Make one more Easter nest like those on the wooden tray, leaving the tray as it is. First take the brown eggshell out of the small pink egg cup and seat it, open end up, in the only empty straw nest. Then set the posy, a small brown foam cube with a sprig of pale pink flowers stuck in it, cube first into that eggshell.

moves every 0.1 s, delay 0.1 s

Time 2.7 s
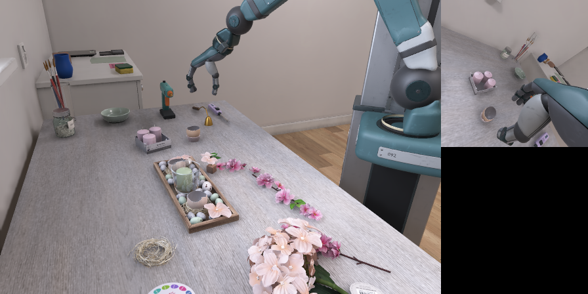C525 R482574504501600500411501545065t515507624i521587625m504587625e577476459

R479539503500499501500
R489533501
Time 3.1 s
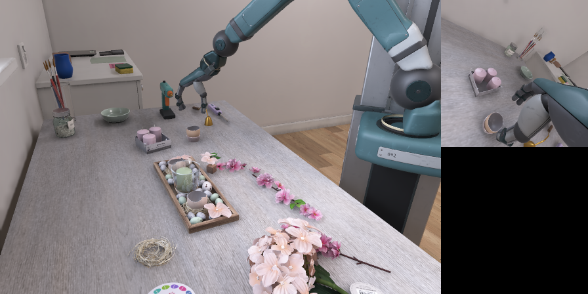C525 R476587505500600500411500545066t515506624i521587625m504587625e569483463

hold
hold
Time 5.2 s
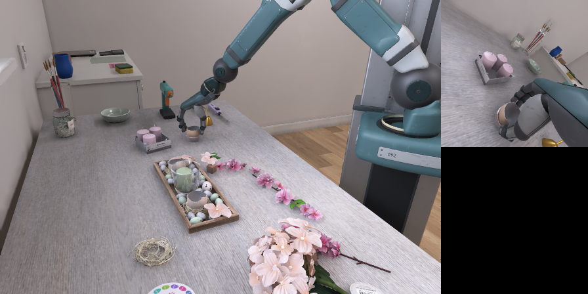C525 R476604505500600500410500544048t515515624i521578625m504578626e561491467

Rt500504500i500495500m500495500
Rt500504500i500495500m500495500
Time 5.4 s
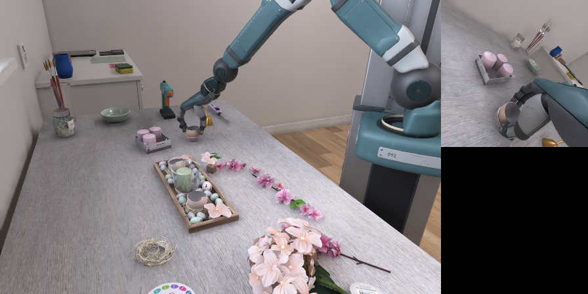C525 R476604505500600500410500544043t515517624i521575626m504575625e561491467

Rt500499500i500499500m500495500
Rt500501500i500498500m500499500
Rt500504499i500497499m500500499
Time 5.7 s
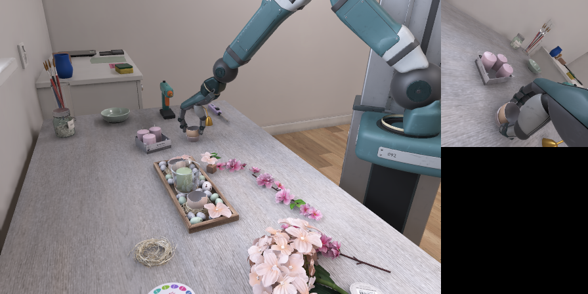C525 R476604505500600500410500544042t515516624i521574626m504573626e561491467

Rt500506499
Rm500499500
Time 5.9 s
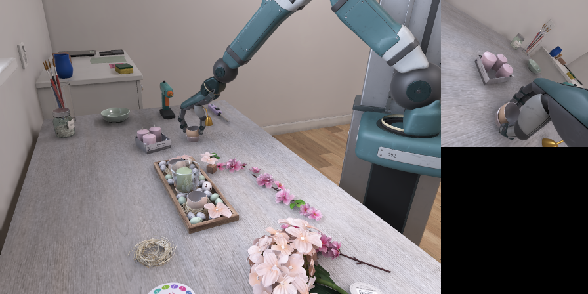C525 R476604505500600500410500544042t515517624i521574625m504573625e561491467

Ri500497500m500498500
Rt500504500
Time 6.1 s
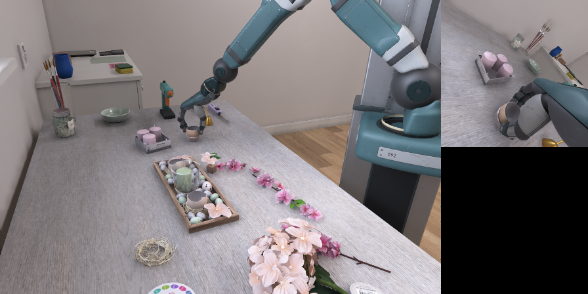C525 R476604505500600500410500544041t515517624i521574625m504573626e561491467

hold
R500499500
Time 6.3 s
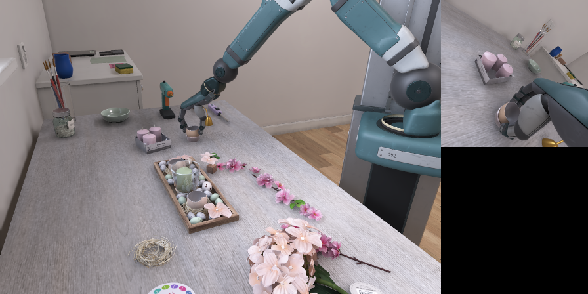C525 R476604505500600500410500544041t515517624i521574626m504573626e561491467

R500491500
R500480499
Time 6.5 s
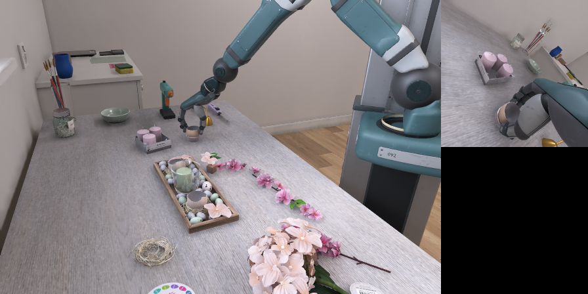C525 R476603505500600500410500544041t515517624i521574626m504573626e561490467

R500467495500499500500
R500460489500498500500
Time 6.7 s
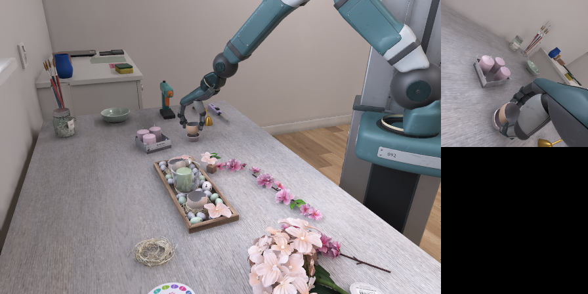C525 R476597504500600500410500544041t515517624i521574626m504573626e564487465

R499460477500496500500
R498466464500494500500
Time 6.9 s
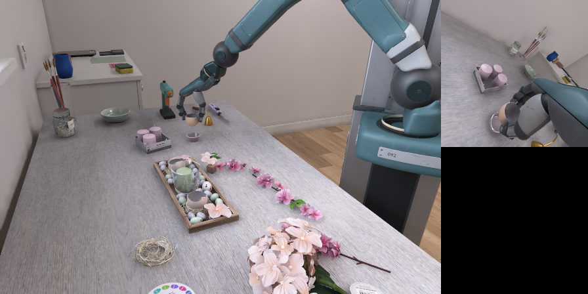C525 R476588500500600500409500542041t515517624i521574626m504573626e568483462

R497478453500492500500
R497489447500491500500
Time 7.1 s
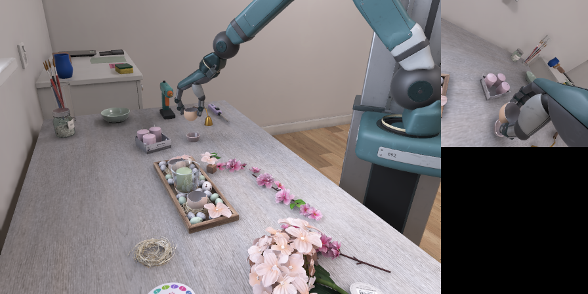C525 R475583491499600500407499536041t515517624i521574626m504573626e571480457

R496497444500490500500
R496499443500489500500
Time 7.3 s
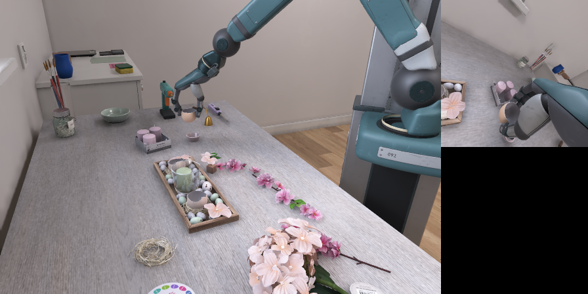C525 R475582480499600500404499530041t515517624i521574626m504573626e572478453

R496500443500489499500
R497500442499489499500
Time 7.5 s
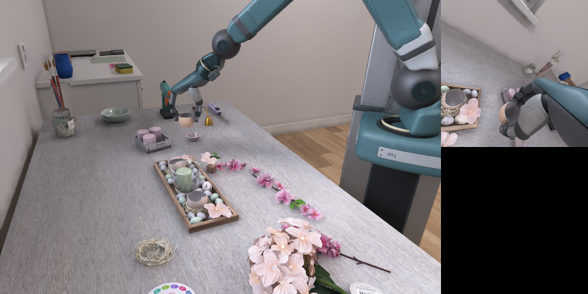C525 R474582471499600501403499524041t515517624i521574626m504573626e572478451

R496500442499489500500
R496500442499489500500
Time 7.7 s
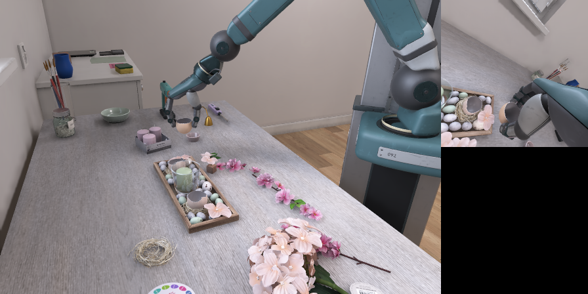C525 R474582460500600501401500516041t515517624i521574626m504573626e572477448

R496500442499489500500
R496500442500489500500
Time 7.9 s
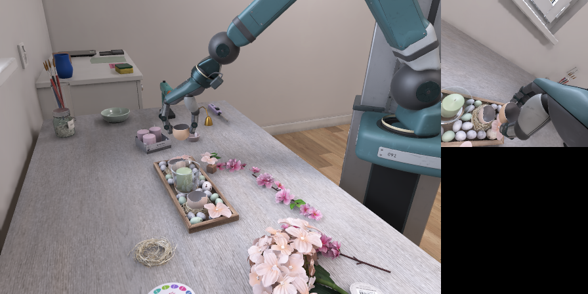C525 R473582449500600500400500508041t515517624i521574626m504573626e572477444

R497500442500489500500
R497500442499489500500
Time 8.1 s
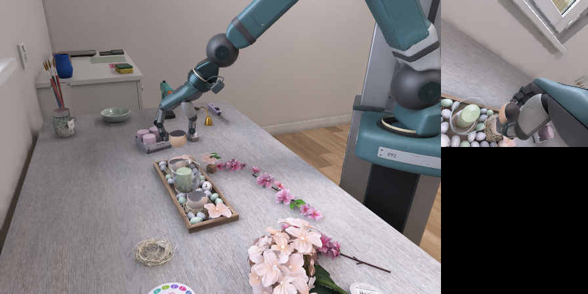C525 R472582437500600501400500500041t515517624i521574626m504573626e572477441

R497500442499489500500
R497500442500489500500
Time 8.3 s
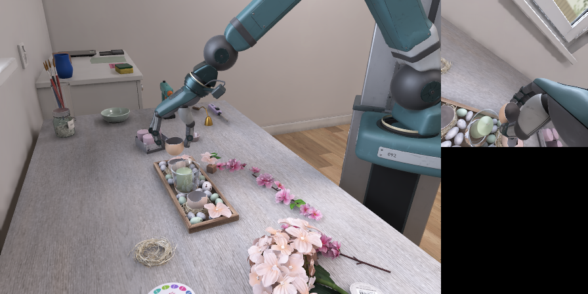C525 R471582425500600500400500492041t515517624i521574626m504573626e571477437

R497500442500490500500
R497500442499490500500
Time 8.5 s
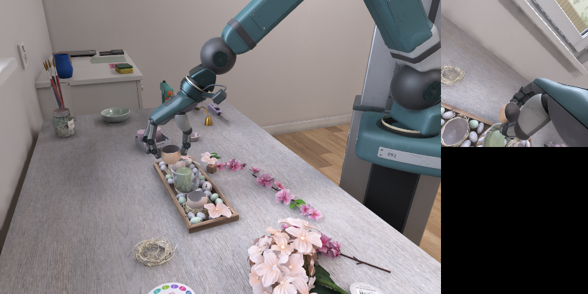C525 R471582414500600501401500484041t515517624i521574626m504573626e570478434

R497500442499490500500t501505500
R498501443500490500500
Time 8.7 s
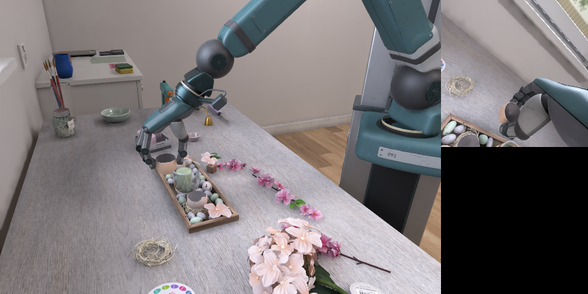C525 R470582402500600500403500478041t515517624i521574626m504573626e568480430

R498501442500490500500
R498503443499491500500
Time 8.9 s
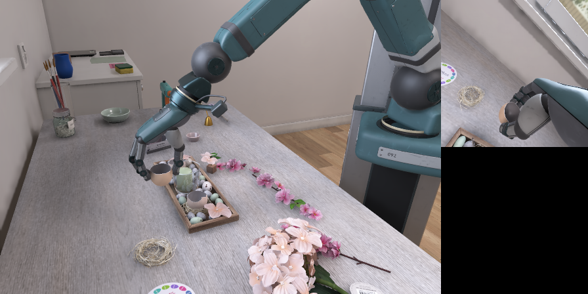C525 R469583388500600501405501469041t515517625i521574626m504573626e566483423

R498510447499492501500
R498518453499493501500
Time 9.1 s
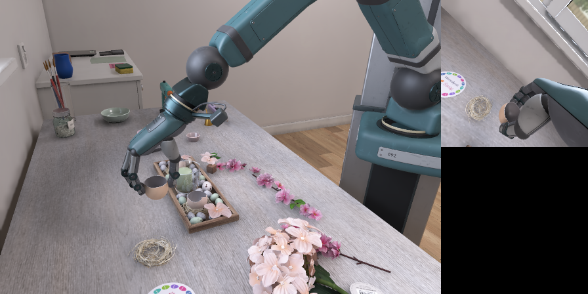C525 R468584377500600500407500463041t516517625i521574626m504573626e564485419

R499523468500495500500
R500523484
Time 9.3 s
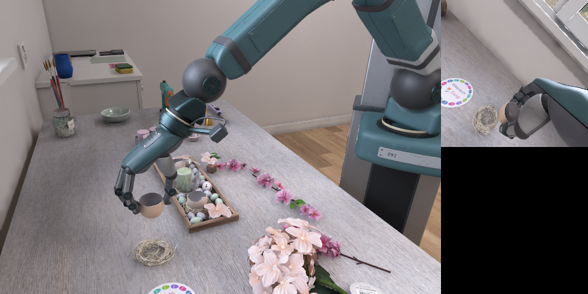C525 R468588371500600500408500460041t516517625i521574626m504573626e562487417

R500515495
hold
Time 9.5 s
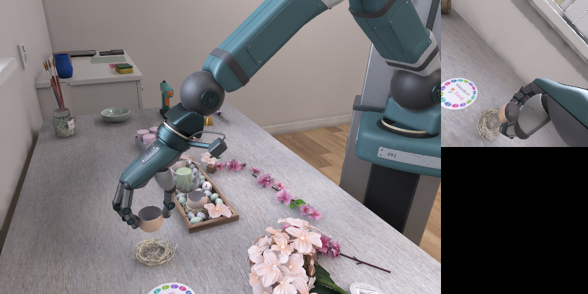C525 R468592369501600500409501459041t516517625i521574626m504573626e560490414

R501500499
hold
